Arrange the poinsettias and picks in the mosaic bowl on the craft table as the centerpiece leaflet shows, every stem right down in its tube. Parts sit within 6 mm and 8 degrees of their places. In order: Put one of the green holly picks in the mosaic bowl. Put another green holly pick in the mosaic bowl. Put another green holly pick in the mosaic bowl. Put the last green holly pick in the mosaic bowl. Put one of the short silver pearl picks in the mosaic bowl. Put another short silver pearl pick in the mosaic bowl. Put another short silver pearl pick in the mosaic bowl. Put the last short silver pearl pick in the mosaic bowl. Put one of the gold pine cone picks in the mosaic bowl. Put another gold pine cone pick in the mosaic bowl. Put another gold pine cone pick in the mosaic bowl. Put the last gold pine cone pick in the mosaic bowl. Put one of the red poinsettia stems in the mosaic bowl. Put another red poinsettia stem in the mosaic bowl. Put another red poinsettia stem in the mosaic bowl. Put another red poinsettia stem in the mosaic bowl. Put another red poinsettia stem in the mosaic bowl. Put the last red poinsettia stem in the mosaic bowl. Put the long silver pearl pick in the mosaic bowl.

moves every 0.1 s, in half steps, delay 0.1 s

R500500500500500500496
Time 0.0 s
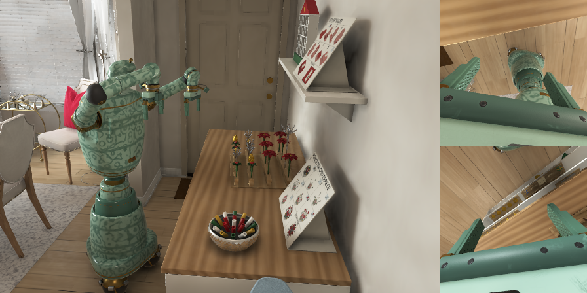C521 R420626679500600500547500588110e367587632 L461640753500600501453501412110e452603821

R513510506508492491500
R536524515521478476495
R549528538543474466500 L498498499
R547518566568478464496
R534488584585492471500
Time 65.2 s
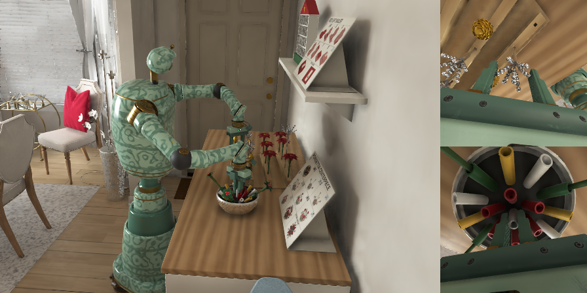C521 R524703625499600499574500433015e463643586 L525673706499600501413500451054e500608772

L498428496497500501500
L494444488479502495500
L489470478459504489500
L485498465445504484500
L481516453439506482500
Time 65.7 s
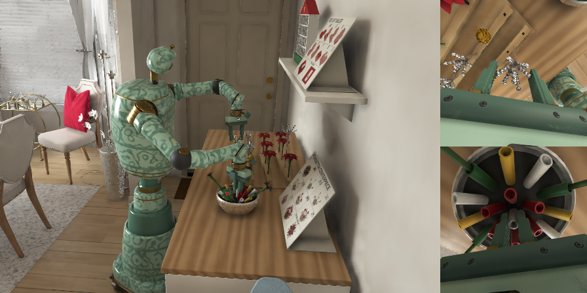C521 R524703625499600499574500433015e463643586 L523662701506597477412494453054e498608782

L473514433438508484500
L470504416439508487500
L474506404450506492500
L480516406462506496500
L491524426478504500500
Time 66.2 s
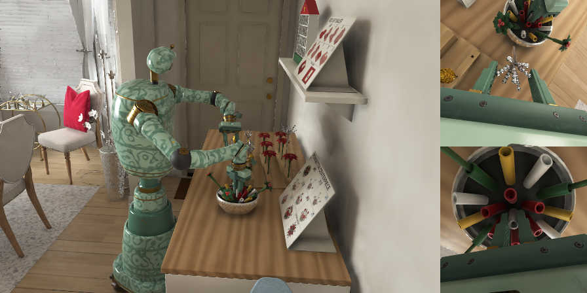C521 R524703625499600499574500433015e463643586 L517666680511576436408482464054e495628786

L497528452
L500518476
L498508492498500499500
hold
hold
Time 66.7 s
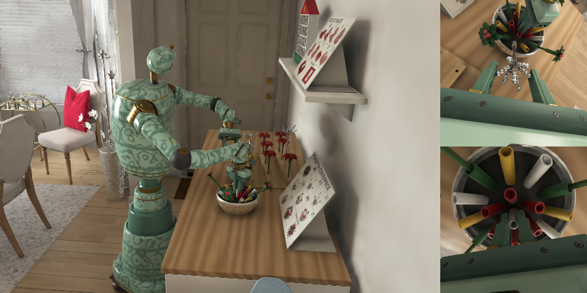C521 R524703625499600499574500433015e463643586 L516670674510573432408481465054e495633781

L498500499
L497502498
L495506497
L496508492
L498508492
L498508492
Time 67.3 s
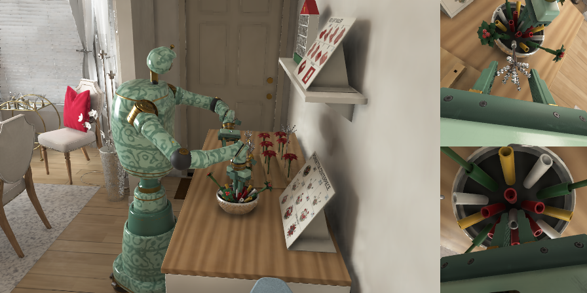C521 R524703625499600499574500433015e463643586 L516671673510573432408481465054e495634780

L500508493
L500508493
L500506493
L498506492
L500506490
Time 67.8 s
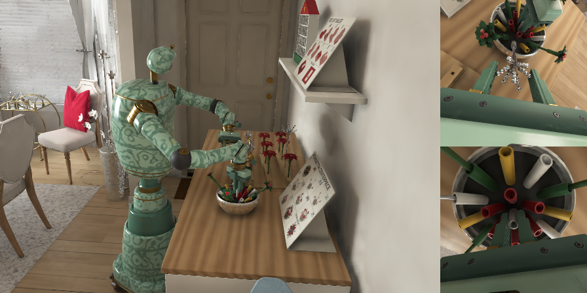C521 R524703625499600499574500433015e463643586 L516674671510573432408481465054e496635778

L501508491
L500508493
L500508493
L500506493
L500506493
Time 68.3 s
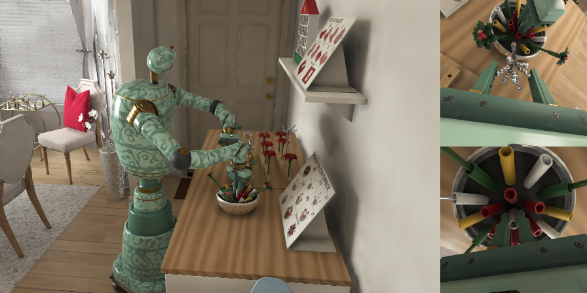C521 R524703625499600499574500433015e463643586 L517676669510573432408481465054e496637776

L498508492
L498508492
L501506491
L501506491
L500508493
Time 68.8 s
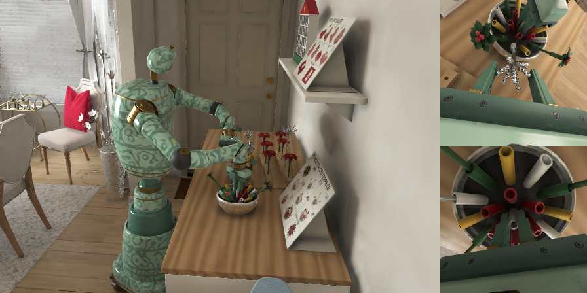C521 R524703625499600499574500433015e463643586 L517678666510573432408481465054e496638774

L500508493
L500506493
L498506492
R498488499500502500500 L497500501
L499500502
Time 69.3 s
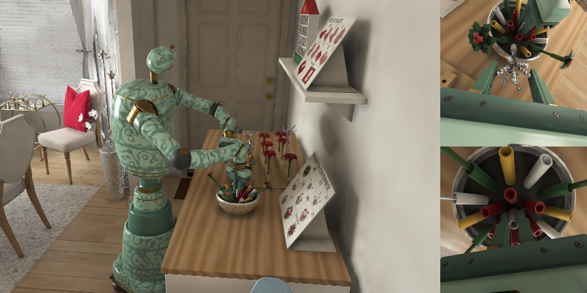C521 R524703625499600499574500433015e463643586 L517679665510573432408481466054e496639773

hold
hold
hold
R499488502
L499498502501498498513
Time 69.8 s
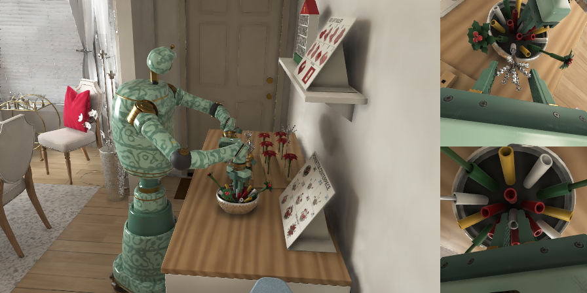C521 R523703625499600499573500432015e463643586 L517679665510573432408480466054e496639773

hold
hold
hold
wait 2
L497494505
L492478522
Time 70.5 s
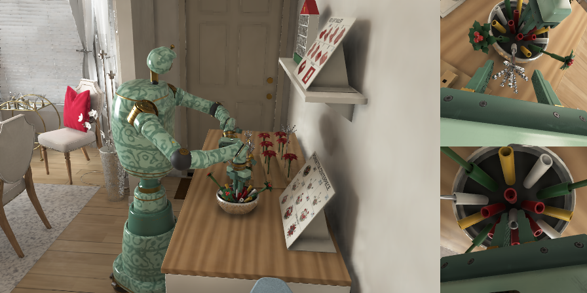C521 R524703625499600499573500432015e463643586 L517679665511573433408481465067e496639773

L490460542502500501500
L490444564508498503500
R499486502500502500500 L493442578519498508500
R499480502500510500500 L501460590539496517500
R497476501500522500500 L511478604556492521500
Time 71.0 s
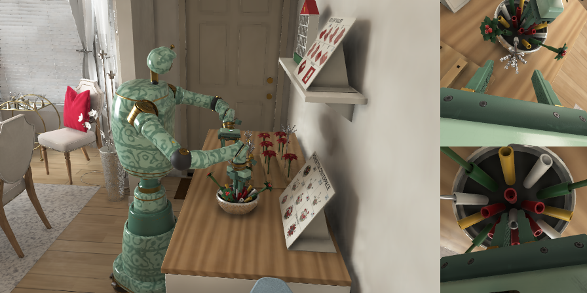C521 R524702625499600499572500431015e463643586 L516668680509580440410481462067e497625783

R497478501501538498500 L523488618558492518500
R497484501500552500500 L537490630551494514503
R498486503500562500500 L547492632542496510500
R498486503500568500500 L553494631535498505500
R499484502501572498500 L557496629528500502500
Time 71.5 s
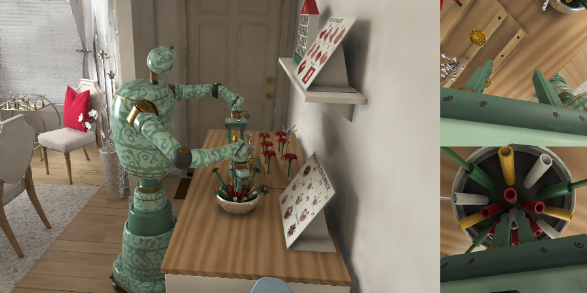C521 R524701625499600499535499406015e463641585 L526666711500598480414490450070e495610789

R498486499500572500500 L557496625523500501500
R497486501500572500500 L556496619520500499500
R498486503502570501500 L553498610518500498500
R499486502500566500500 L542500587514500497500
R497488501500556500500 L528498561509502497500
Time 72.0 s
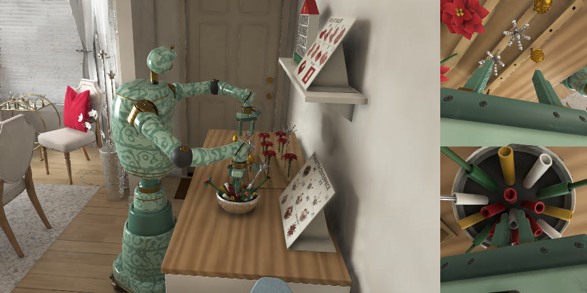C521 R524701625499600499468499405015e464639585 L541665740500600497414499449070e492608795

R497492501501540498500 L513498533
R497496501501524498500 L502498511503500499500
R496502502500510500500
R496504502
R496504502
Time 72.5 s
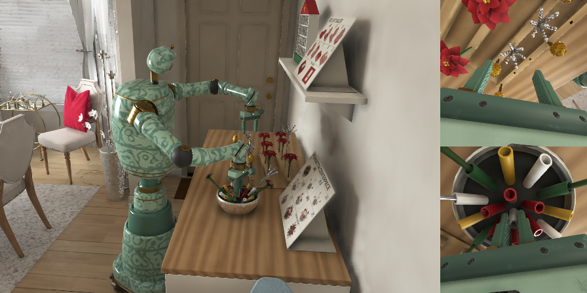C521 R524703625499600498444498417015e464639585 L544665746501600500413501450070e492608796

hold
hold
L501520498499502502500
L505542496
L505560496499502502500
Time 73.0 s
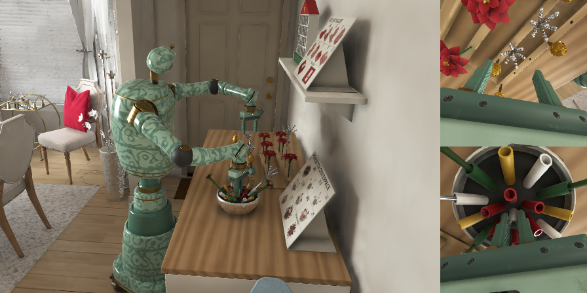C521 R524703625499600498444498417015e464639586 L544668746500600500413500450070e492611795

L502562497
L500558500500502500500
L500544500
L498524499
hold
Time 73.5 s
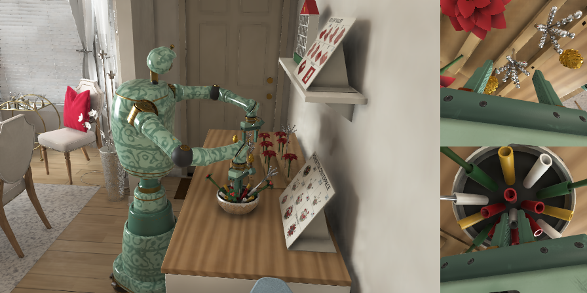C521 R524703625499600498444498417015e464639585 L545683745499600500413499452070e493618793

hold
L499498502500500500482
hold
hold
L500498500500500500496
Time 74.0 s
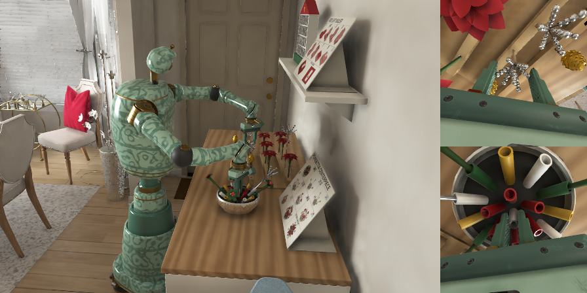C521 R524703625499600498444498417015e464639586 L545683745499600500413499452054e493618794

hold
hold
hold
L498478499
L498456499
L500444500
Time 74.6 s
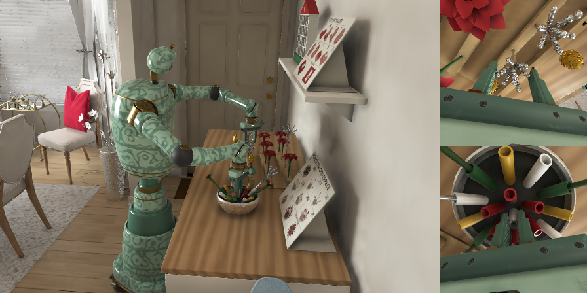C521 R524703625499600498444498417015e464639585 L545679745499600500413499452054e493616794

L500440500
L498424499
L496408499
L492392494
L484382489497500501500
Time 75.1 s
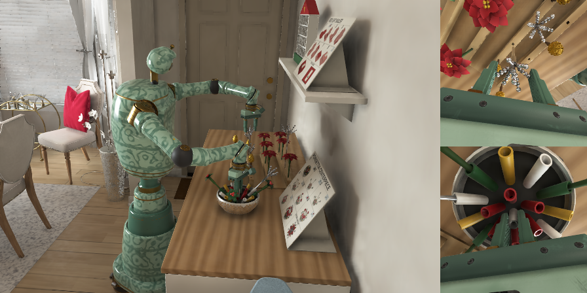C521 R524703625499600498444498417015e464639585 L544657745500600500412499452054e492605794

L468380473496500499500
L448398459491500499500
L427442440488502496500
L409486428483502496500e482484522
L405524420479502495500
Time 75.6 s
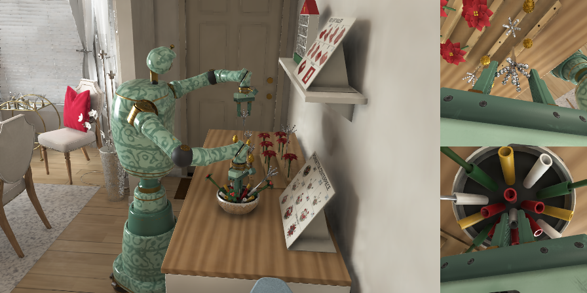C521 R524703625499600498444498417015e464639586 L529638733503600491412499452054e489593797

L410542416477502494500
L421552410475502495500
L428556400468500493500
L443556388462498491500
L461554381456498489500
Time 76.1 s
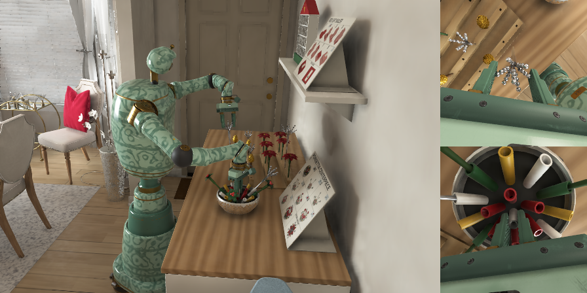C521 R524703625499600498444498417015e464639586 L510651708510594468412493453054e491603796

L480552374452496489500
L491548375450494488500
L501548386458496490500
L505550401467498492500
L507548427479498495500
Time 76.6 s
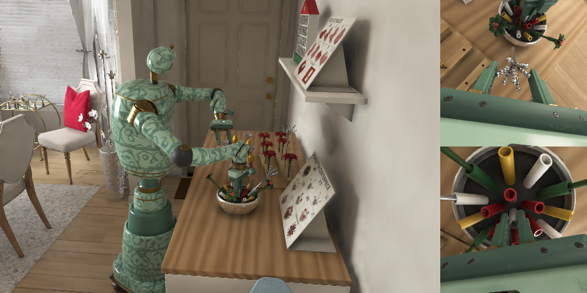C521 R524703625499600498444498417015e464639586 L508664679518576438413483454054e496624785

L507540451
L504524476
hold
hold
hold
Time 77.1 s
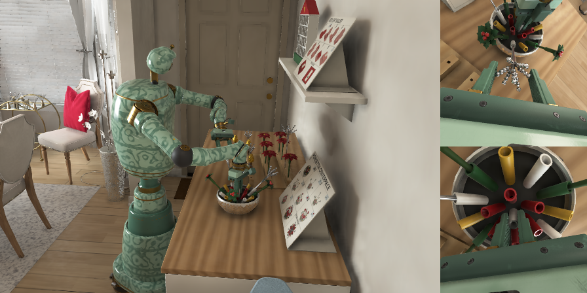C521 R524703625499600498444498417015e464639586 L509670672520573435413482454054e496631780

hold
L500502500498500499500
L499506497497500498500
L501508496
L500508493
L500508493
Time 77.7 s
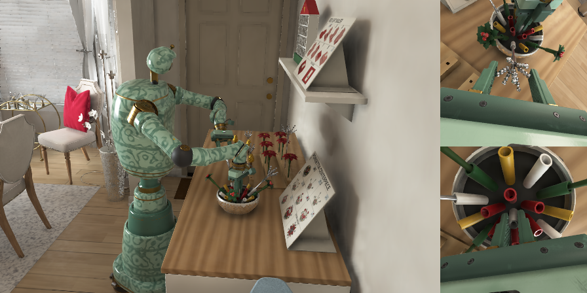C521 R524703625500600498444498417015e464639585 L510671671520572434413482454054e496633779

L500508493
L502506494
L502506494
L501508491
L501508491
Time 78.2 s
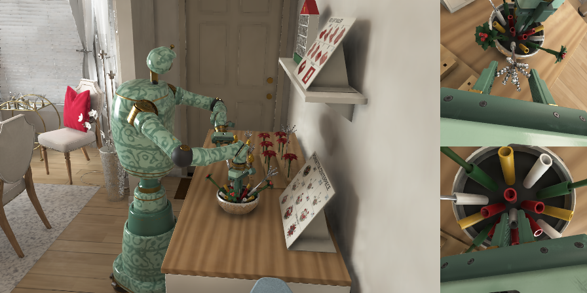C521 R524703625500600498444498417015e464639585 L510674669520572434413482454054e496634777

L502508494
L502508494
L500508493
L500508493
L500506493
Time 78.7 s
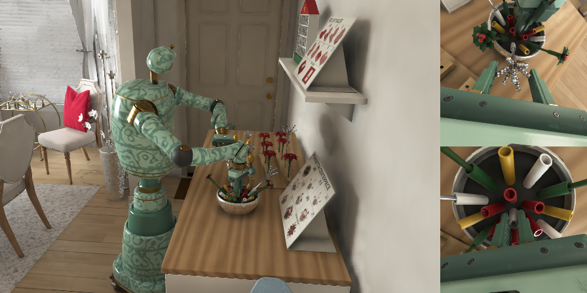C521 R524703625500600498444498417015e464639585 L511676667520572434413482454054e496636775

L503506492
L503508492
L500508493
L500508493
L500508493
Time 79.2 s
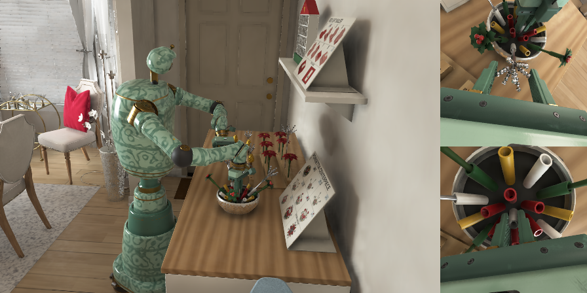C521 R524703625500600498444498417015e464639585 L512678665520572434413482454054e496637773

L500508493
L502506494
L503506492
R500488500500498500500 L499500502
L499500502
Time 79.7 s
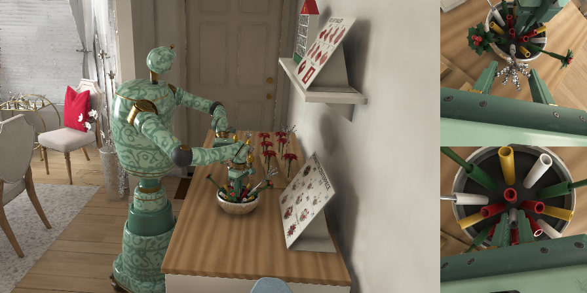C521 R524703625499600498444498417015e464639586 L512679664520572433413482454054e496638772

hold
hold
hold
hold
L499498502500500500513
hold
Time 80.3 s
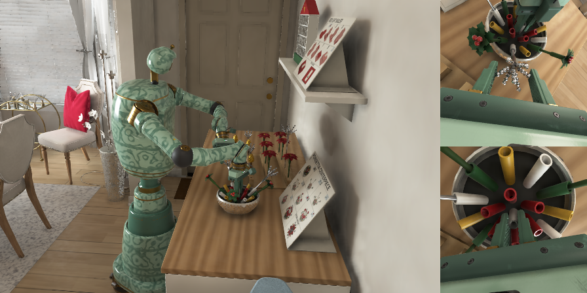C521 R524703624499600498445498417015e464639585 L512679664520572433413482455059e496638772

hold
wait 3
L496498502
L491484516
L489464534
L486446556506498502500
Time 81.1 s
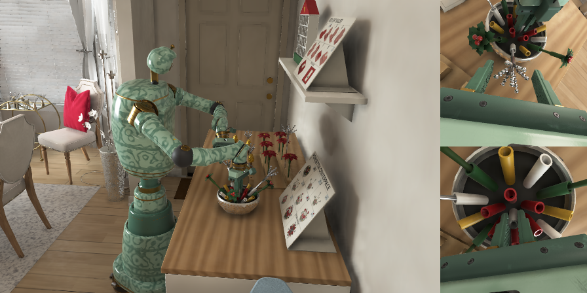C521 R524703624499600498445498417015e464639586 L511677666520572434413482454067e496636775

L485440572515498506500
R496482502500508500500 L494448586531500514500
R496478502500520500500 L508464598552500524500
R499478502501540498500 L518474612560500526500
R500482500501558498500 L523478625560502526500
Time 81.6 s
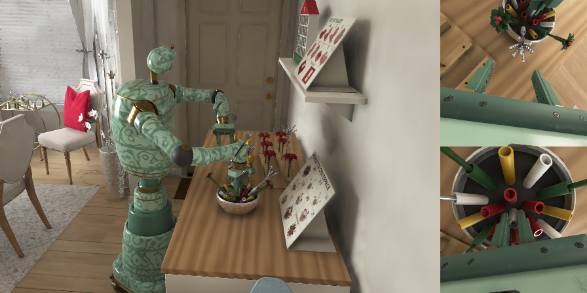C521 R524701625499600498436498423015e464638585 L511666687511589456415486449067e498613783

R499484502500570500500 L527482633552502524500
R498484503500574500500 L532486636545500519500
R498486503501576498500 L535490636535502512500
R497486501501576498500 L538492635529502508503
R497486501500576500500 L539496634521502505500
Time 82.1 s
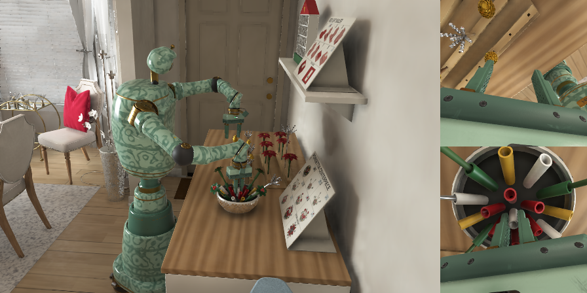C521 R524701624500600499402499481015e465636585 L520662721496600493416493446068e493602792

R499486502500578500500 L542500633518502502500
R498486503500574500500 L541502630512502501500
R498486503500568500500 L542502629508502498500
R496490502500552500500 L542504629503502495500
R499494502501534498500 L544508627502504494500
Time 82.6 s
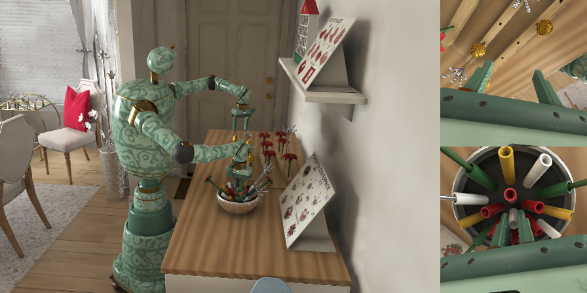C521 R524701624499600498412500547015e465635585 L532663754494600504415497447070e485605806

R497500501500518500500 L543510624499504494500
R497506501 L542508616497504493500
R496504502 L534508596496502492500
L526506571
L516504540499500497500
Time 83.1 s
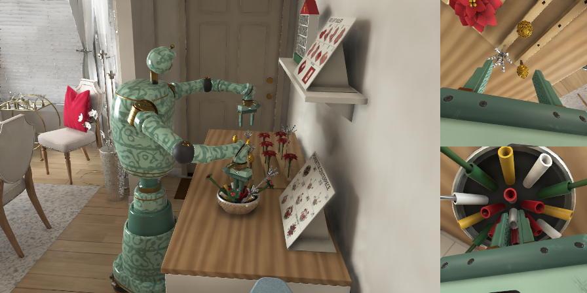C521 R524702624499600498418500557015e466635585 L543665782499600500414500450070e479609814

L506500516
hold
hold
L502520497498502499500
L505542496498504499500
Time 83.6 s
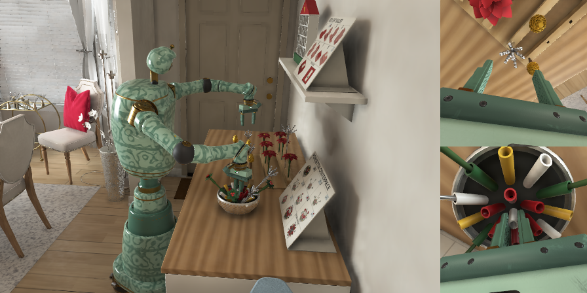C521 R524702624499600498418500557015e466635585 L544666785500600500413500450070e478610814

R496506502 L507558497
L504562498500502500500
L500558500
L499544502
L499524502500500500500
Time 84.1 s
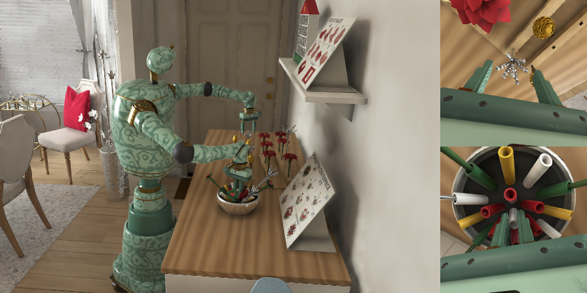C521 R524702624499600498418500557015e466635585 L545681785500600500412500452070e480617812

hold
hold
L500498500500500500482
hold
hold
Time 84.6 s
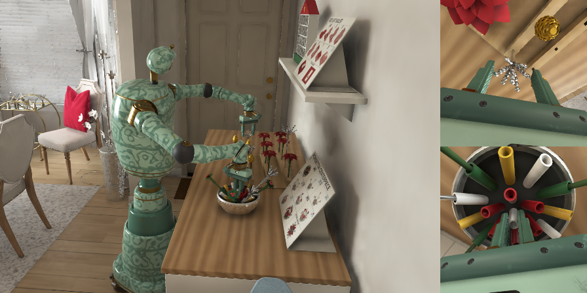C521 R524702624499600498418500557015e466635585 L545683785499600499412499452054e480618812

L500498500500500500496
hold
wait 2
L500478500
L500456500
L500444500
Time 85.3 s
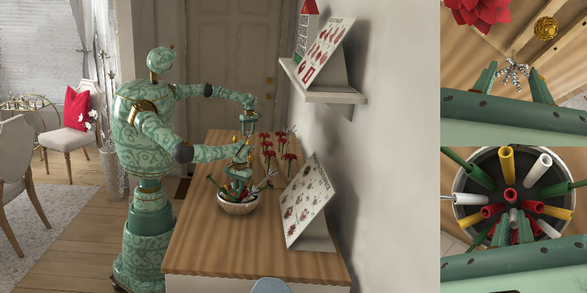C521 R524702624499600498418500557015e466635585 L546678784500600499412499452054e480616812

L500440500
L498426499
L491418489e496458502
L465436459499498502500e490462508
L439466426496498502500e484474513
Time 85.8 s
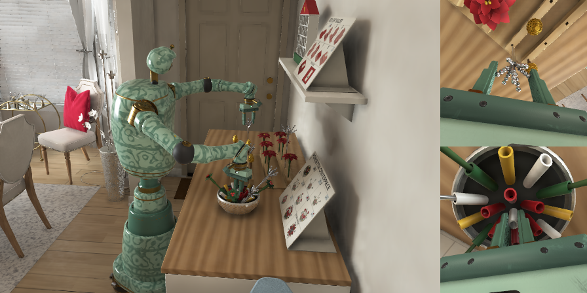C521 R524702624499600498418500557015e466635585 L543660781500600499413500451054e479607813

L423494408493498500500
L418508400492498502500
L419514396490498500500
L421512392490500500500
L422512391488500499500
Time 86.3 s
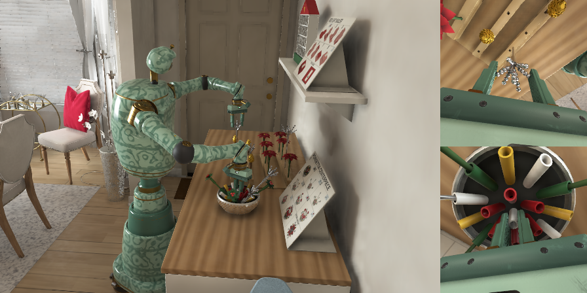C521 R524702624499600498418500557015e466635585 L522661755501600494413498450054e477606815

L425512387487498498500
L430512384482498498500
L435512380481500496500
L441510377479500495500
L451506374475498495500
